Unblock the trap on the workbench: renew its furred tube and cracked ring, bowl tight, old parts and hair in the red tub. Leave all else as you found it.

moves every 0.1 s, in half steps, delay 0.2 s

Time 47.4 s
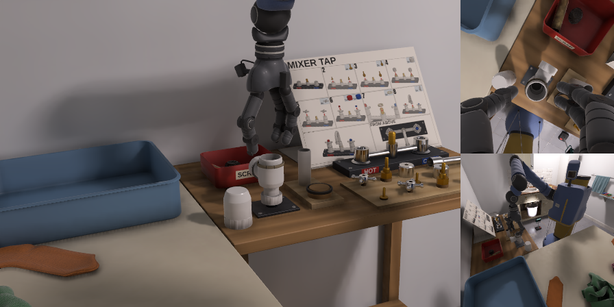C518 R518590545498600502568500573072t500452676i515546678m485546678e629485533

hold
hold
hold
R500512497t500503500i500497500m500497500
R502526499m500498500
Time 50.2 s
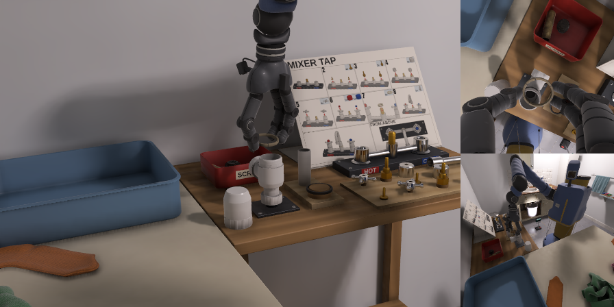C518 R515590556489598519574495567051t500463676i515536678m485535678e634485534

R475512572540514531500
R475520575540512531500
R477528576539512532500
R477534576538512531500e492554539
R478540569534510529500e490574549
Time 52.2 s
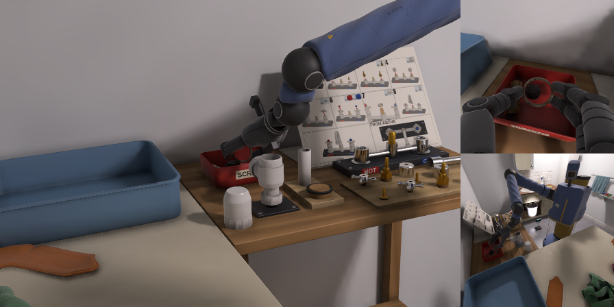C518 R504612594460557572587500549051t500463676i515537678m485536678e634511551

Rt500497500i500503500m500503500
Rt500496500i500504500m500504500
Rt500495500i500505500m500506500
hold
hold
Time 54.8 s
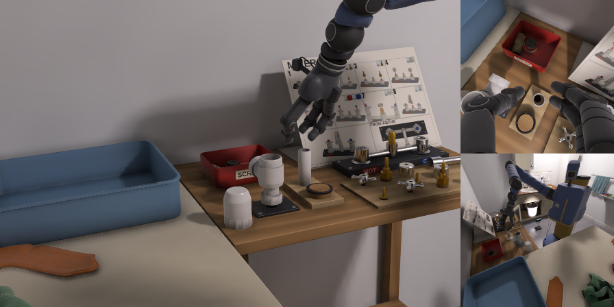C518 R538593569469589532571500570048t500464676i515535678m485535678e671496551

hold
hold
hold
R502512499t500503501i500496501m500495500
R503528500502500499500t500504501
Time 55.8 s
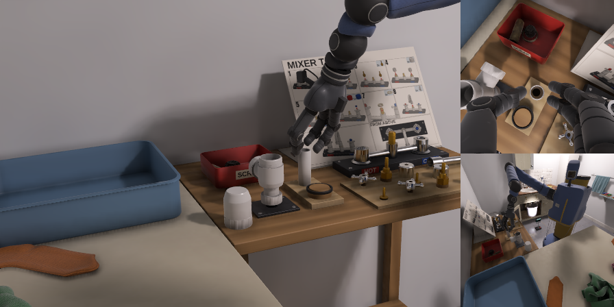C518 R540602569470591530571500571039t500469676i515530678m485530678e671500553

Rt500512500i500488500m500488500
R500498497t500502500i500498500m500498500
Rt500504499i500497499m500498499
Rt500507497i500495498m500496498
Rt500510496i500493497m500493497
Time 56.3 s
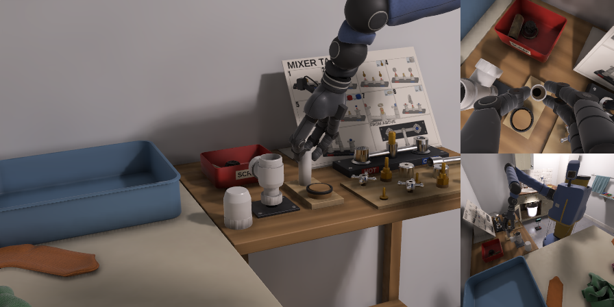C518 R540605569470591530571500571024t500476677i515523678m485522678e671501554

Rt500509497i500492498m500492498
hold
R500494497i500492498
R500476497
R499456496
R495440491500498500500
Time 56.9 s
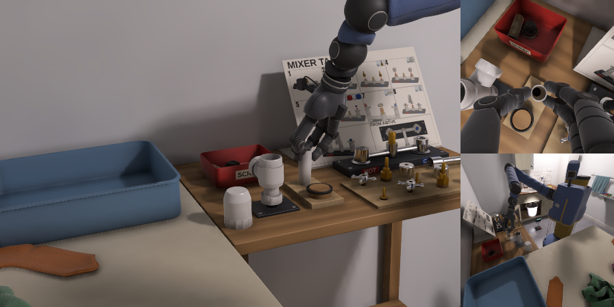C518 R540604569470591530571500571021t500478676i515521678m485521678e671501553

R488434484
R476426470500494500500e487466476
R462422456500492500500e476460473
R453424446500490500500
R449434439500490500500
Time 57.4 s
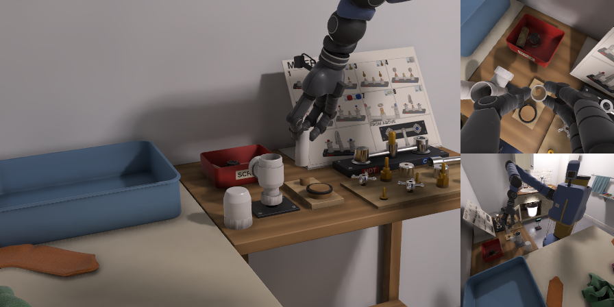C518 R537588564469591529568500573021t500478676i515521678m485521678e669492548

R445446434500488500500
R446456436500488500500
R454474445500488500500e460484482
R465494457500492500500
R478512472500494500500
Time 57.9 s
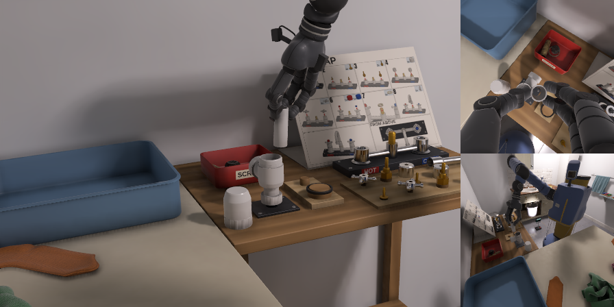C518 R523573549467591526561500579021t500478676i515521678m485521678e658484541

R487520485
R495514494
hold
hold
hold
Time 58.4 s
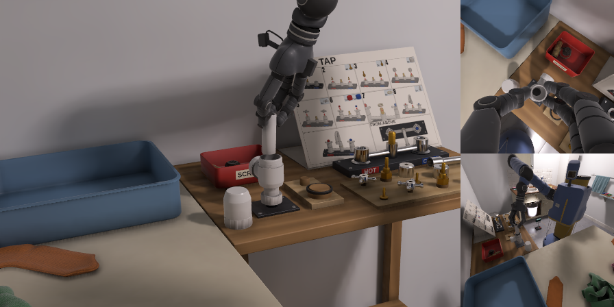C518 R519577544466591524558500582021t500478676i515521678m485521678e654485541

hold
hold
R499512496502500496500
R499528496503500492500
R496536495502500493500
R497532497
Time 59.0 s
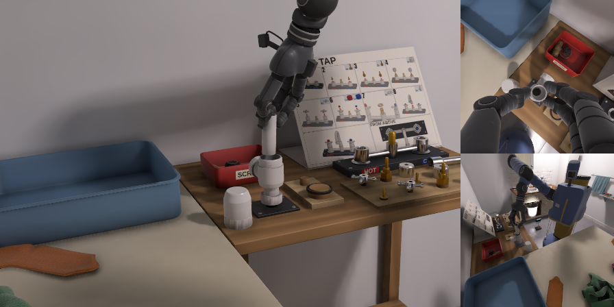C518 R519578544468591525558498582021t500478676i515521678m485521678e652485540

R502520499
hold
hold
hold
hold
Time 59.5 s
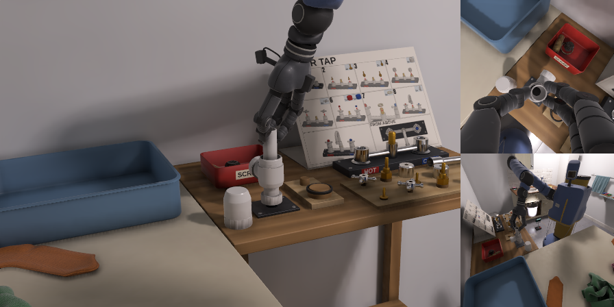C518 R519584544470592525558497581021t500478676i515521678m485521678e650487542

hold
hold
R499498496
hold
R499502496
R500506497
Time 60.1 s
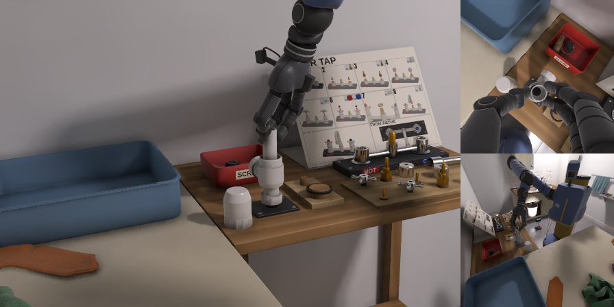C518 R518584543470592525558497582021t500478676i515521678m485521678e650487542

R500510497
R500510497
R500510497
R500508497
R500510497
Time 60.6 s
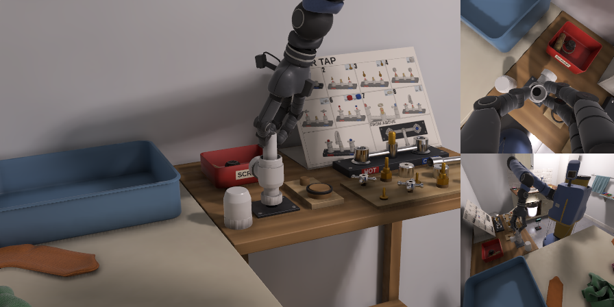C518 R519587543470592525558497582021t500478676i515521678m485521678e650489542

R500510497
R500510497
R500508497
R500508497
R500508497
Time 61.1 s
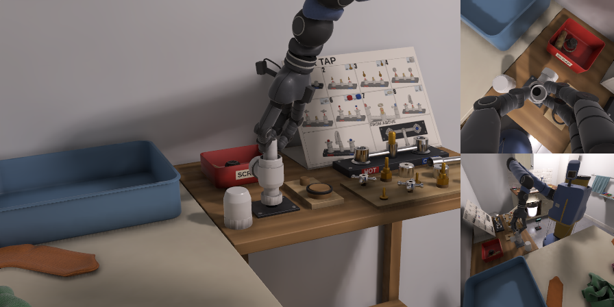C518 R519591543470592525558497582021t500478676i515521678m485521678e649490544

R497508497
R497504497
R500496497
hold
hold
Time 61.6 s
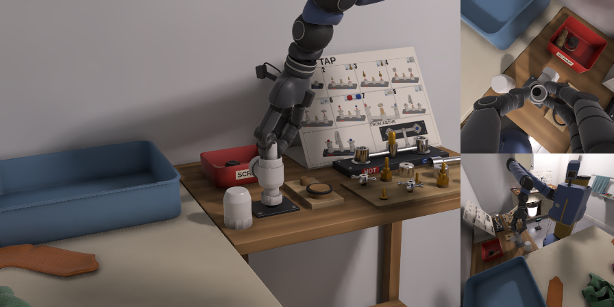C518 R519592543470592525558497582020t500478676i515521678m485521678e649491544

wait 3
Rt500506498i500495498m500496498
R497496497t500502500i500498500m500499500
Rt500499500i500501500m500501500
Rt500498500i500502500m500502500
Rt500497500i500503500m500503500
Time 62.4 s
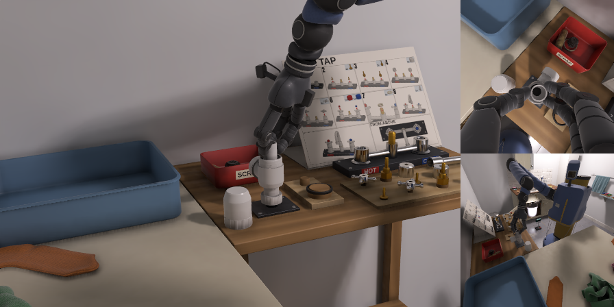C518 R518592543470592525558497582023t500477677i515522678m485522678e649491544

Rt500496500i500505500m500505500
Rt500491500i500509500m500510500
Rt500492500
R500484497t500494500m500506500
R500462497
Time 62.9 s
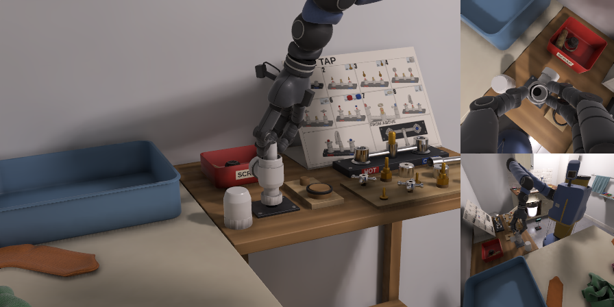C518 R518592543470592525558497582039t500469677i515530678m485530678e649491544

R503448497500500497500t500493500i500507500m500507500
R509448498499498496500t500485500i500514500m500514500
R520462501495498491500
R533478511492496488500t500491500
R547504514487494482500
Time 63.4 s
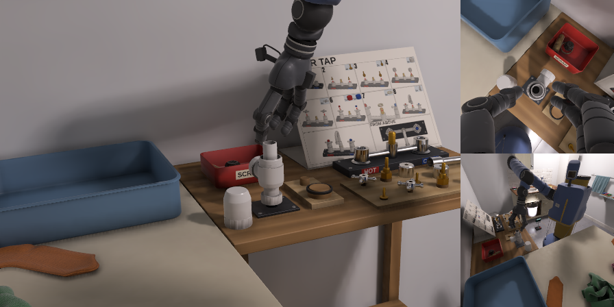C518 R521581544472593523557496582065t500455677i515542678m485543678e651486541

R562530520485492476500i500502500e509510511
R569552522482490473500e505514512
R568566520482490473500e498502501
R560574517483490478500e491506502
R549576513487492482500
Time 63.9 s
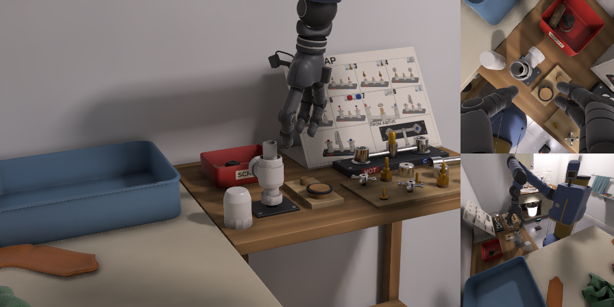C518 R537591549490599508550498587071t500452677i515546678m485546678e654487543

R535572509491496487500
R520556504495498491500
R507532499
hold
hold
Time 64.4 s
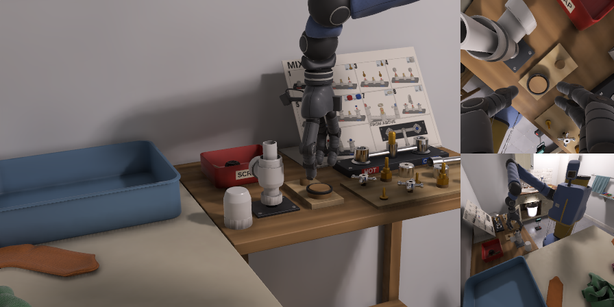C518 R545608551501600500546500589072t500452677i515546678m485546678e652493546

hold
hold
hold
R502514499t500502500i500499500m500499500
R503528497t500505500i500496500m500496500
R503538497t500502500i500499500m500499500
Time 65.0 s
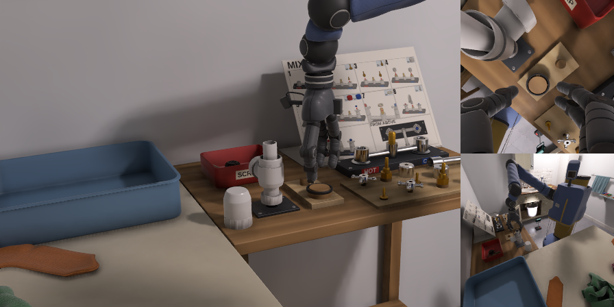C518 R546609551500600500546500589071t500452677i515546678m485546678e652494547

R502538499t500505499i500495499m500496499
R500532497t500500499i500499500m500499500
R499524496t500504500i500496500m500496500
R500514497t500504500i500490500m500490500
Ri500490500m500490500
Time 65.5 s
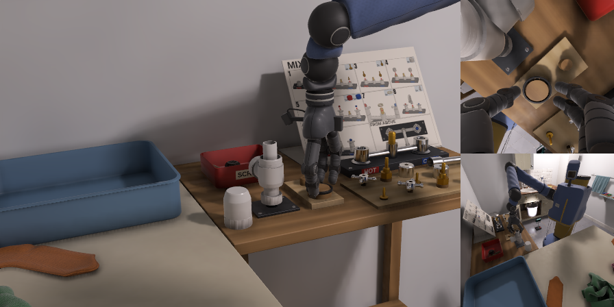C518 R546618551501600500546500589063t500457676i515543678m485542678e651499550

R500498497t500504500i500495500m500495500
Rt500501500i500501500m500501500
Rt500505499i500498499m500499499
Rt500508499i500494499m500495499
Rt500510498i500492498m500493499
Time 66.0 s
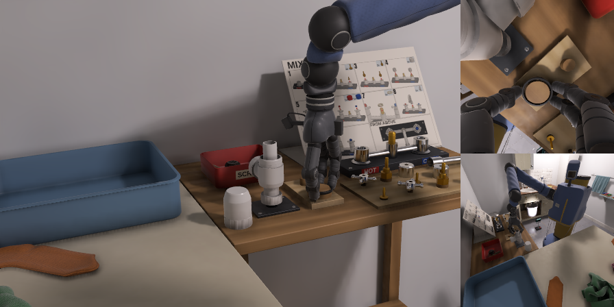C518 R546619551500600500546500589054t500460676i515537678m485536678e651500550

hold
R499494498t500510498i500491498m500493499
R499476498
R497454497e505478488
R492428494501502502500e506466479
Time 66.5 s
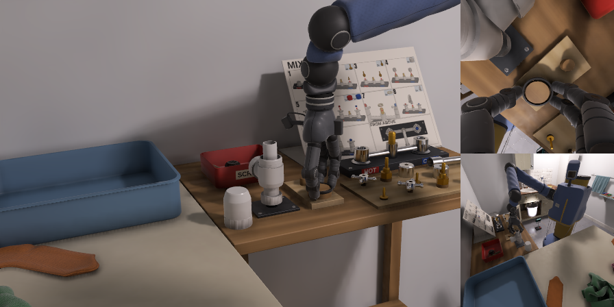C518 R546618552500600500546500589051t500462676i515536678m485534678e651499550

R484412490503506503500e502462475
R468404488502510506500e495462473
R457404484504512507500
R446410481505516509500
R436416479506520510500
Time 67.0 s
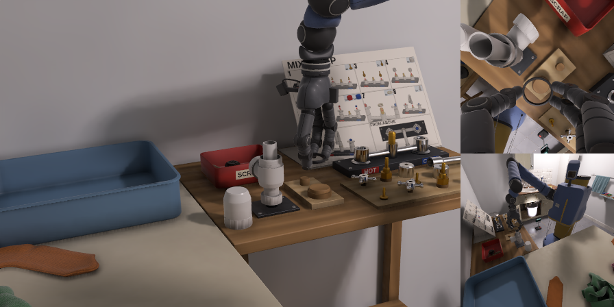C518 R540596550496600502552500586051t500462676i515536678m485534678e651488543

R432434477506520510500
R433452479506520510500
R444478482504516510500
R458502486502512509500
R476522491502508506500
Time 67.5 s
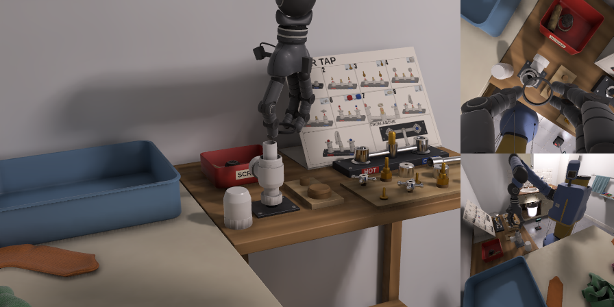C518 R523581545488599508566501575051t500462676i515536678m485534678e643484537

R488534495500504500500
R492540499494502490500
R490542501487500482500e437520492
R492538499487500482500e438518487
R496528498491500487500e454508484
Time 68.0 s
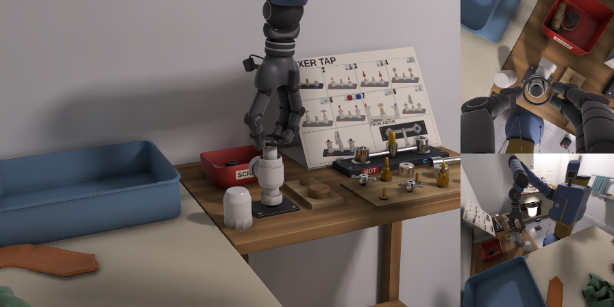C518 R519590545494600505569501573051t500462676i515536678m485534678e634488537

R500514497e472502490
R500502497499500498500e488500495
Re493504501
hold
hold
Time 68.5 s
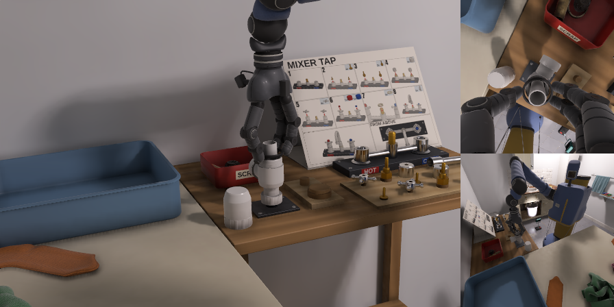C518 R518595545500600500569500573051t500462676i515536678m485534678e628488534

R503500495508500506500
R508504491513500512500
R509504489515500517500
R503506492513500515500
R499504496508500509500
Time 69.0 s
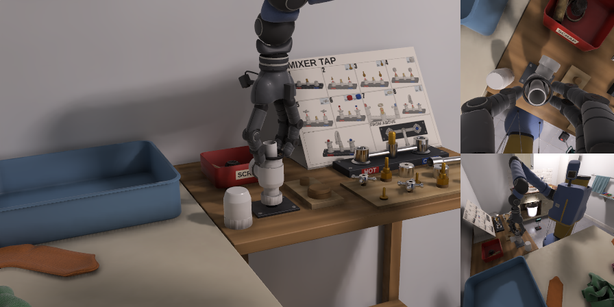C518 R519596544493599507569500573051t500462676i515536678m485534678e634488537

R496502498
R496500501497500497500
R496500501493500492500
R496502501489500488500
R497506500487500485500
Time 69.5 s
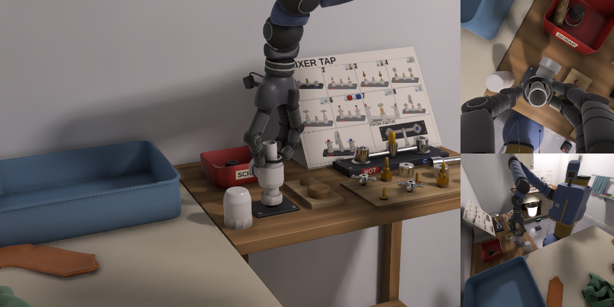C518 R519597544491599508569500573051t500462676i515536678m485534678e635489538

R497510500489500488500
R499510498493500492500
R500508497
R500506497499500498500t500507499i500494499m500495499
R500504497t500502500i500498500m500498500
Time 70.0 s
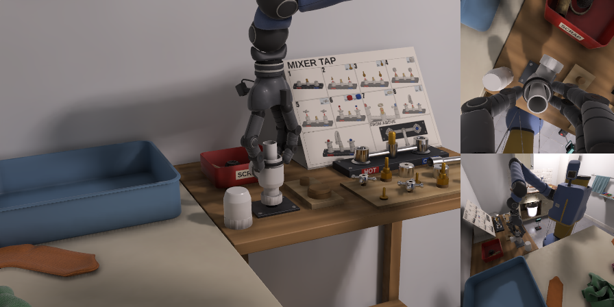C518 R518600545500600500569500573051t500462676i515536678m485534678e628491536

R500502497t500499500i500501500m500501500
Rt500498500i500502500m500502500
Rt500497500i500504500m500504500
Rt500496500i500504500m500505500
Rt500494500i500506500m500508500
Rt500496500
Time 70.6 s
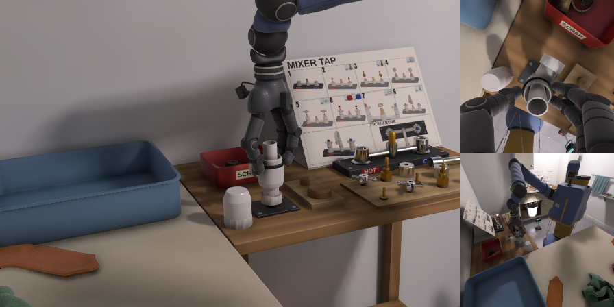C518 R519601545500600500569500573057t500459676i515539678m485537678e627492537

hold
Ri500502500
R500484497
R500462497t500499500m500501500
R499440496t500496500i500505500m500505500
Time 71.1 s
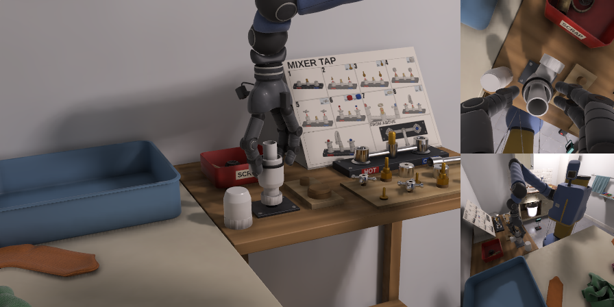C518 R519601545500600500569500573067t500454676i515544678m485544678e628491537

R499426496500498500500
R494426490500492500500i500504500e491456460
R485438483500482500500e483454451
R473452473502468499500t500499500e472466453
R464468462502456499500e463478458
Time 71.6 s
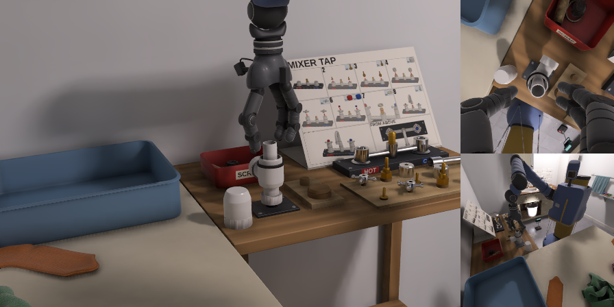C518 R518585544500600500566500575075t500451676i515548678m485548678e628481528

R458488455502444499500e456486459
R451506450500436500500e451494463
R450526448500438500500
R455546452500442500500
R466562461500454500500
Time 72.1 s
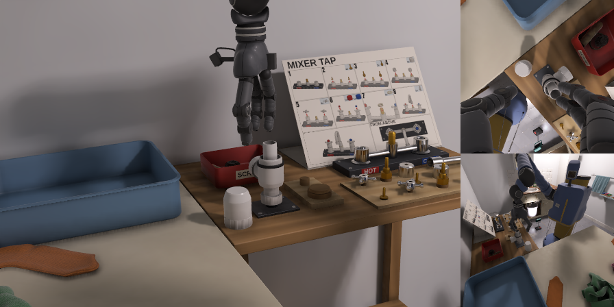C518 R507581533500600500524500597076t500450676i515548678m485549678e616477517

R475572471498466501500
R484568482500480503500
R493552492500492503500
R498528494
R499508496500500500500
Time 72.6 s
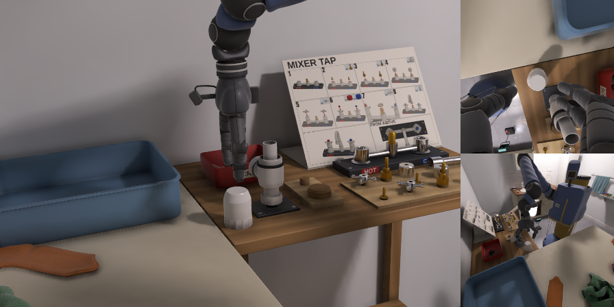C518 R500598526501600500491500600076t500450676i515548678m485549678e609483518

R500498497
hold
hold
hold
hold
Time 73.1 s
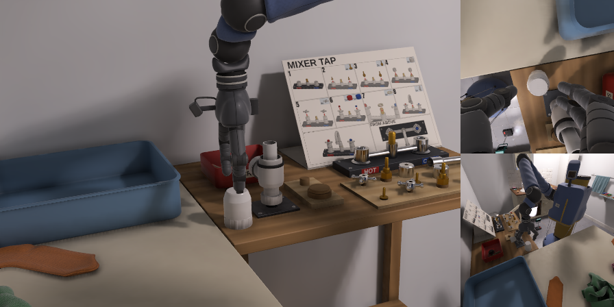C518 R500601526500600500491500600076t500450676i515548678m485549678e609484518

R500516497t500505500i500495500m500495500
R499534498
R499546498i500495500
R500546497t500503500i500498500
R500544497501500502500t500506500i500495500m500495500
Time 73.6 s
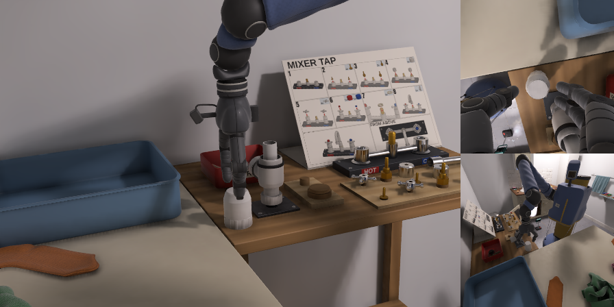C518 R500607526501600500491500600068t500454676i515544678m485545678e608487521

R500544497t500502500i500499500m500499500
R500540497t500499500
R500532497t500504500i500496500m500496500
R500518497i500489500m500489500
R500506497t500506500i500494500m500494500
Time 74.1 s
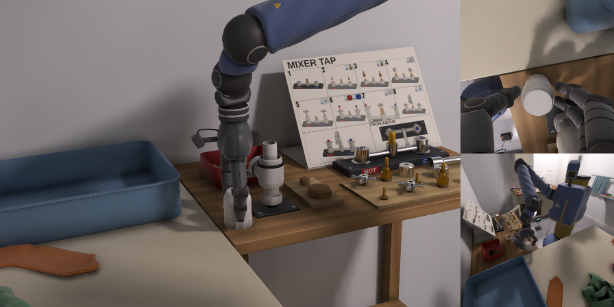C518 R500618526500600500491500600062t500457676i515542678m485542678e606493524

Rt500506499i500496499m500496499
Rt500515497i500492498m500492498
Rt500522494i500484496m500485496
Rt500522494i500483496m500483496
Ri500482496m500482496
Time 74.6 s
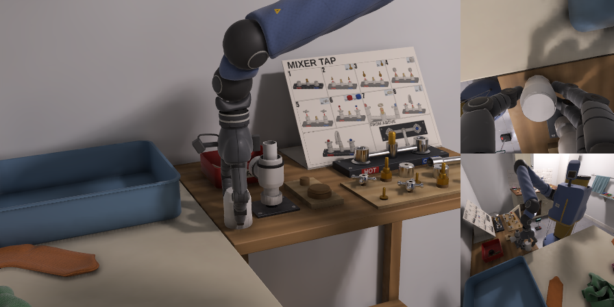C518 R500619526500600500491500600048t500465676i515535678m485535677e606493525

Rt500520494m500483496
R500494497t500518495i500484497m500484497
R500476497i500485497m500485497
R502450499t500517495m500486497
R504422502501500502500
R511406506503498503500t500516496i500486497
R519400513504498505500m500487497
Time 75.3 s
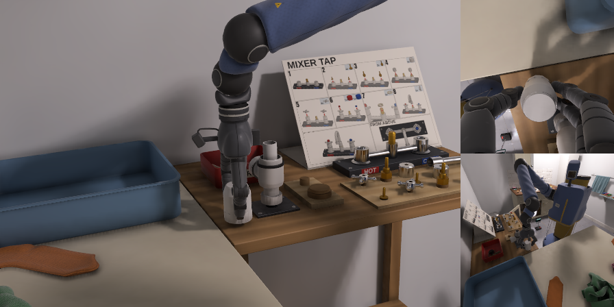C518 R500613526500600500491500600047t500465676i515535678m485535678e608488522

R526400517505498506500
R533404522507496508500t500515496i500487497
R539408527508496509500
R549416534509496511500
R554428538511494512500
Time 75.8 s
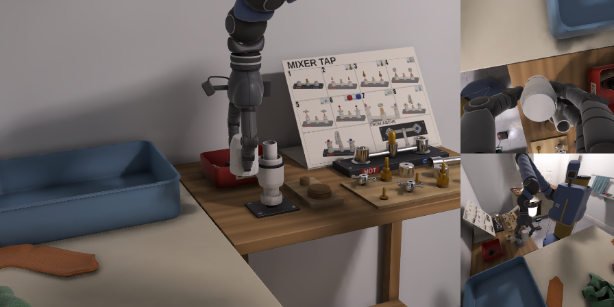C518 R506587531493600505488494599048t500465676i515535678m485535678e625474519

R550452536511494512500
R542476530509496511500
R531502523507498508500
R522520516504498505500
R508530509499500498500
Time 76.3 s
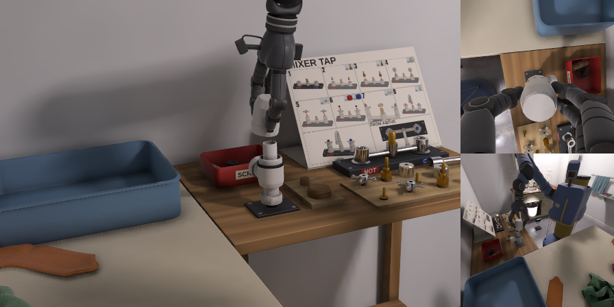C518 R519574541482598513485484598048t500465676i515535678m485535678e645469523

R495530504495500491500
R487534506489500481500e432518493
R484538506482500473500e410522486
R488536505485500476500
R494526502490500485500
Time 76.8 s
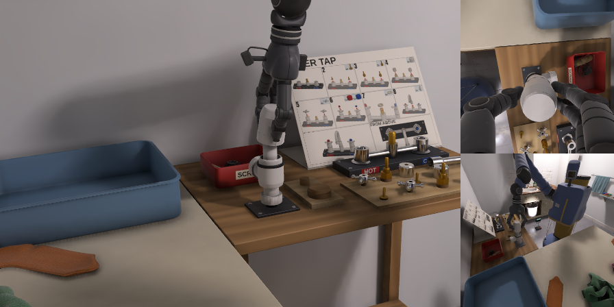C518 R519583544490599507484491598048t500465676i515535678m485535678e634473523

R500512497496500493500
hold
hold
R500498497500500500500
hold
